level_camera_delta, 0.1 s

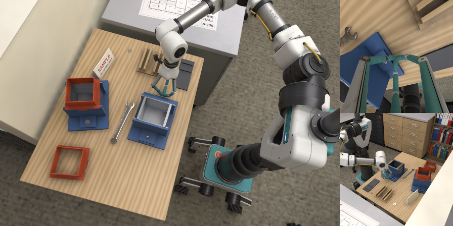R 67 964 462, -6 98 -20, 97 10 23, 0, tips 0 -9 196, 4 1 195, -5 0 195. Base. Camera 987, 9 93 35, 100 -10 0

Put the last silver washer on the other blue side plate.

R499486504503499503500t500501500i498500499m503501499 B500500500
